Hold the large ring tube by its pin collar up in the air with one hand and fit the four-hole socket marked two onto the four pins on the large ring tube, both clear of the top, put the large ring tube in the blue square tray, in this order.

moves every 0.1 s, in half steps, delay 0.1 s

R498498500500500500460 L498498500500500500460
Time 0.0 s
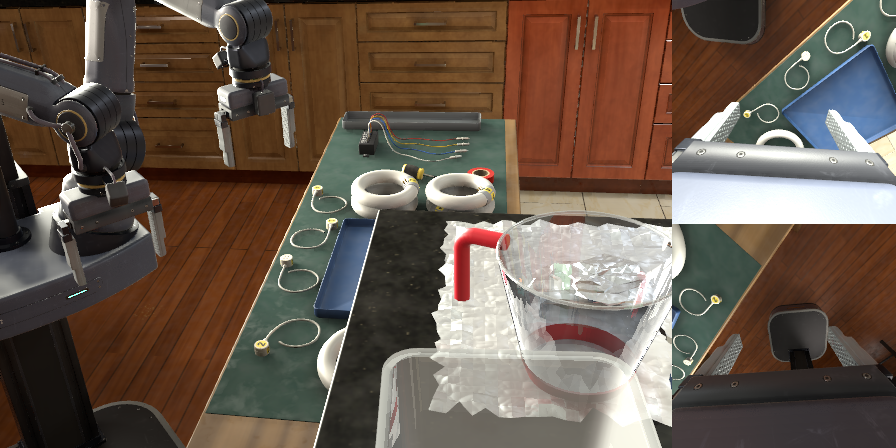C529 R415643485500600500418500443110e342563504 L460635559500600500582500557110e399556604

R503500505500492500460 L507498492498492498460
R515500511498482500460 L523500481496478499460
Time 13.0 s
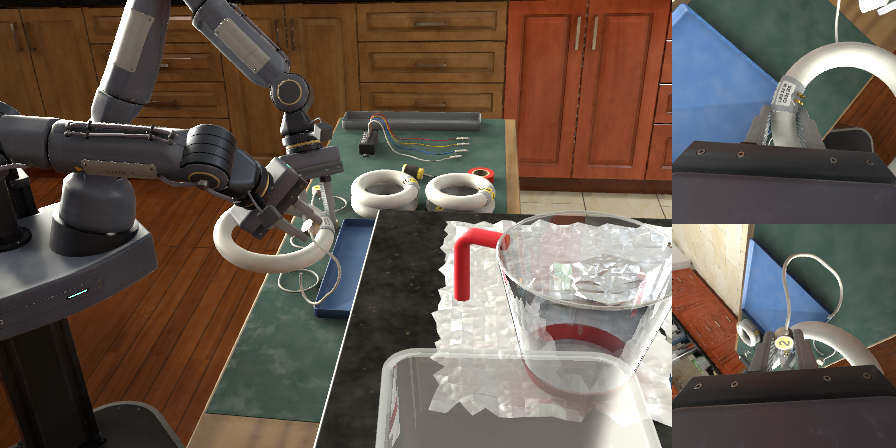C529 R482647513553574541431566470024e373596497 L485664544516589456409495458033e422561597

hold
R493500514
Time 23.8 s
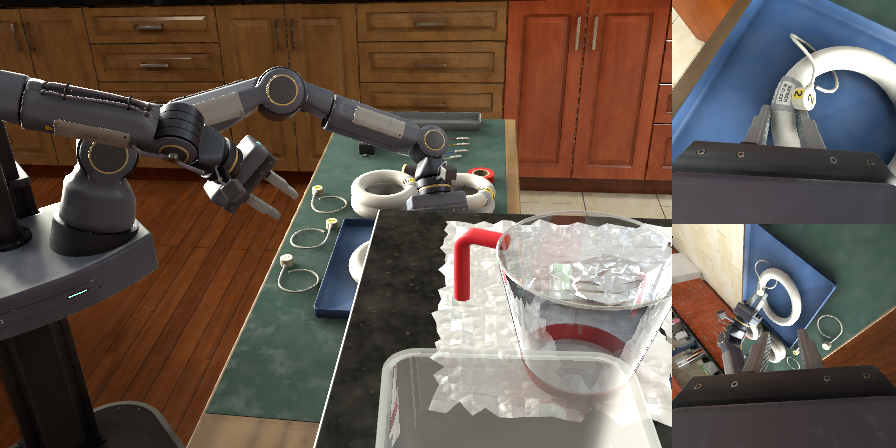C529 R472645530558573536430568476034e362579503 L542700568508577437402496483033e465624606

L496498501
L496498501502500500500
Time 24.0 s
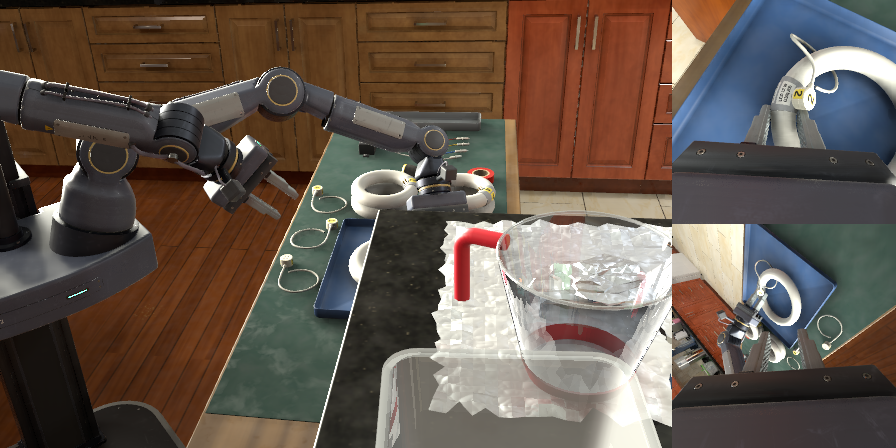C529 R472645530558573536430568476034e363579503 L543700568508577437402496483033e465624606

hold
hold
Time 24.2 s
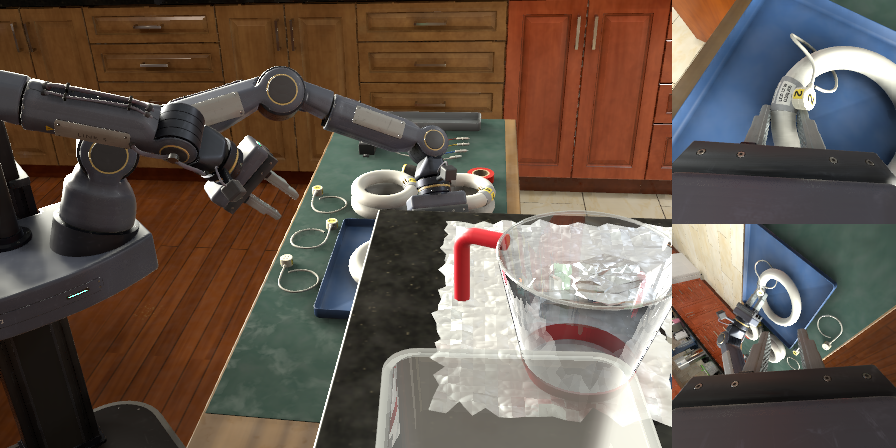C529 R472645530558573536430568476034e362579503 L542700568508577437402496482033e465624606

hold
L496498501502500500513
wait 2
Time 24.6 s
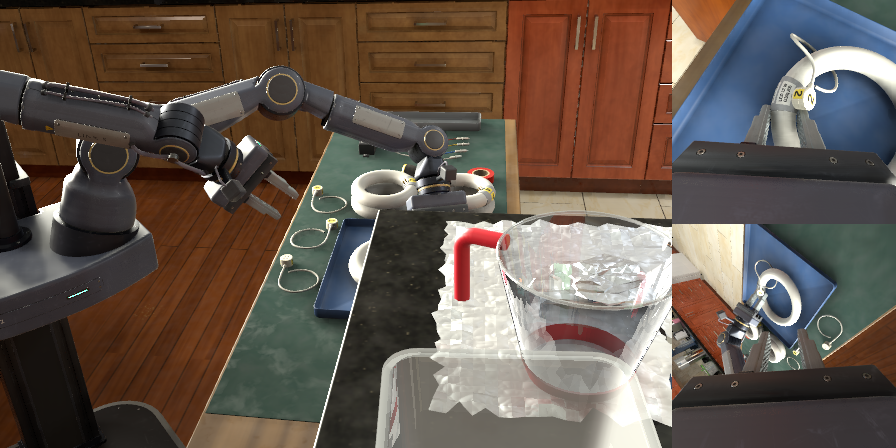C529 R472645530558573536430568476034e362579503 L542700569508577437402496482033e465623606

L498498500502502500500
L498496500
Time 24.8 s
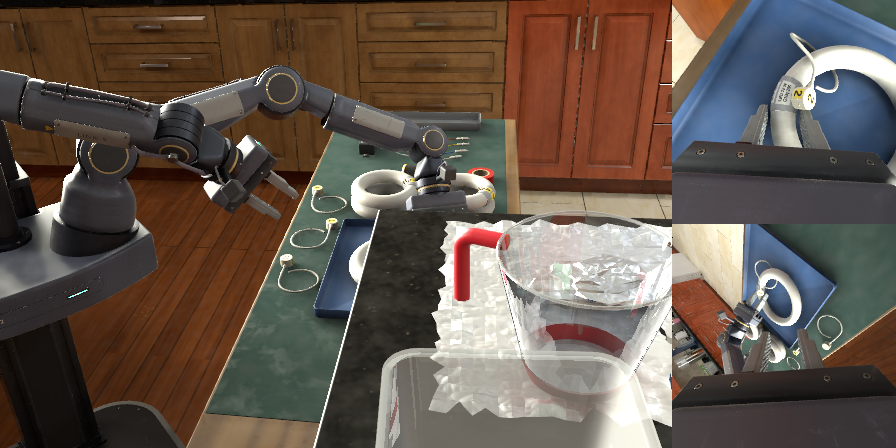C529 R472645530558573536430568476034e362579503 L542701569508578437402496482046e465623606

L495486507
L494474518
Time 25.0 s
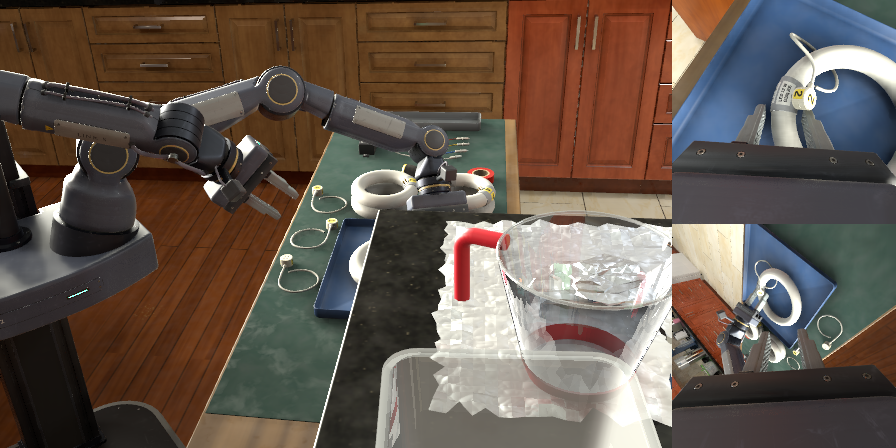C529 R472645530558573536430568476034e362579503 L542700569508578438401496483046e465623606

L492458532
L492448540
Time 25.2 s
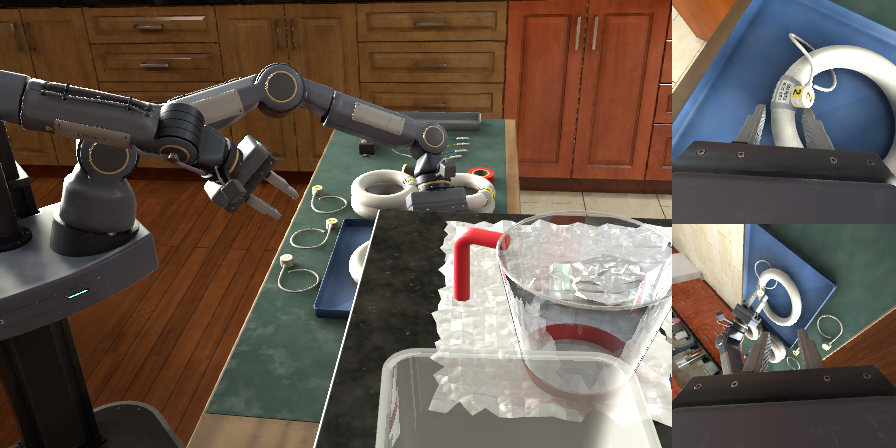C529 R472645530558573536430568476034e362579503 L542698571508578438402497483046e464620607

L493440544
L491442545
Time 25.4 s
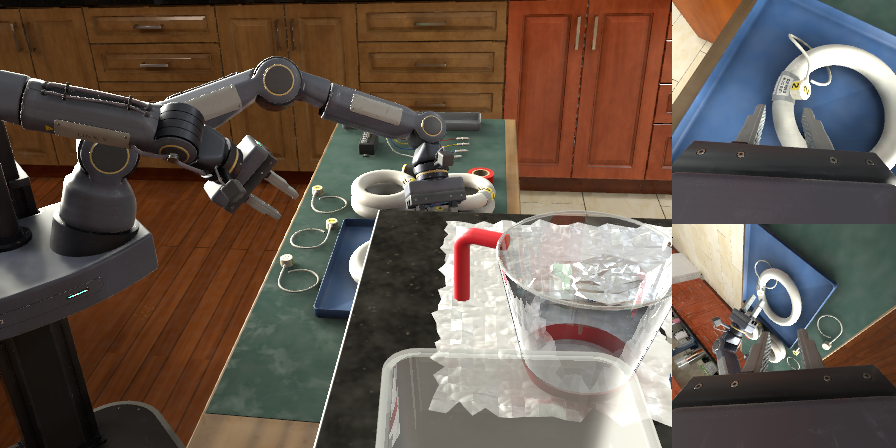C529 R472645530558573536430568476034e362579503 L541692575508578438402497483046e463617609

L491452537
L494462528
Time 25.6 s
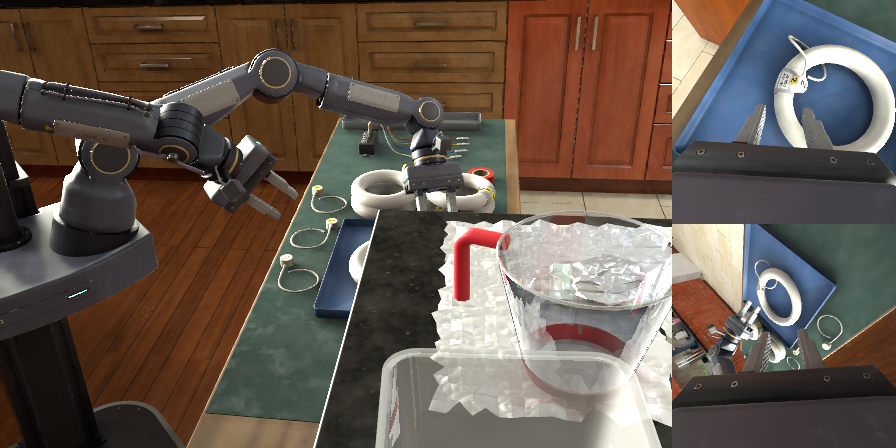C529 R472645530558573536430568476034e362579503 L541686580508578438402497483046e461614611

L495478515
hold
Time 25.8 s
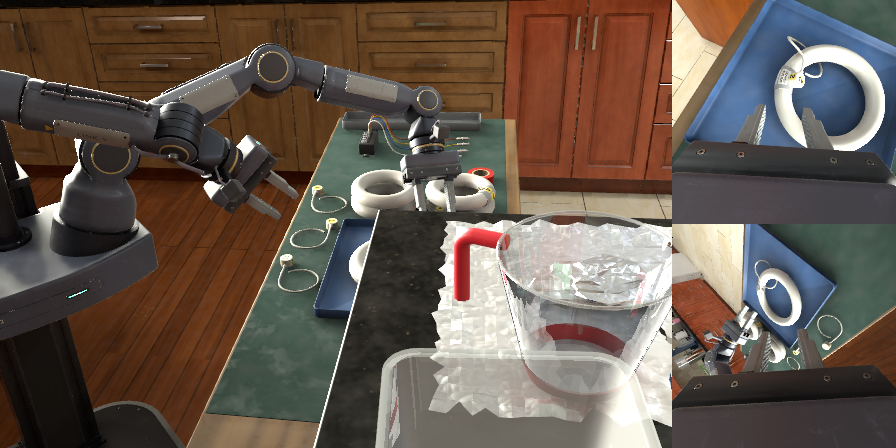C529 R472645530558573536430568476034e362579503 L541683582508578438402497483046e461613611

hold
hold
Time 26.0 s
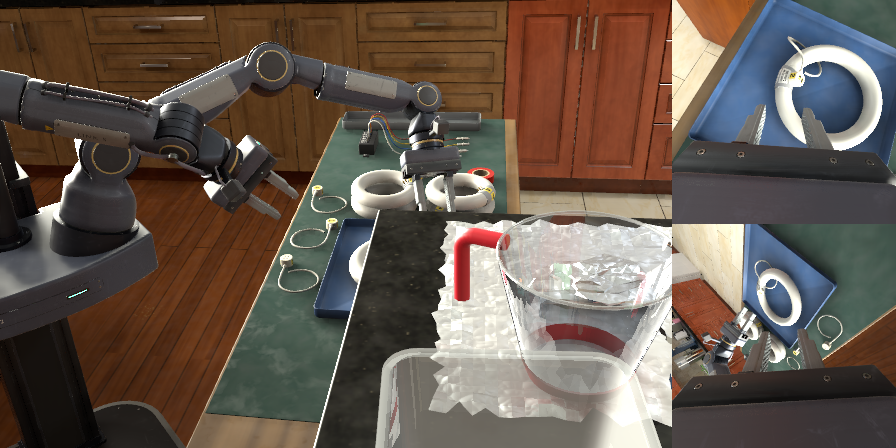C529 R472645530558573536430568476034e362579503 L540683583508578438402497483046e461613612

hold
hold
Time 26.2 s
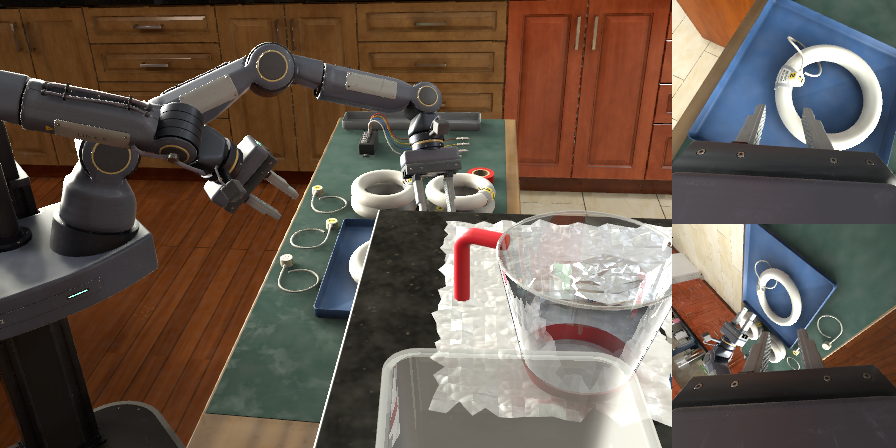C529 R472645530558573536430568476034e362579503 L540683583508578438402497483046e461613612

hold
hold
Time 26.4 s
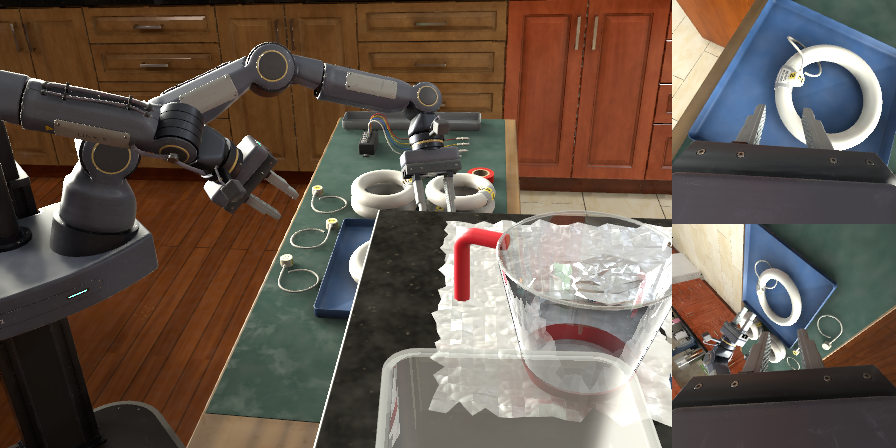C529 R472645530558573536430568476034e362579503 L540683583508578438401497483046e461613611

hold
hold
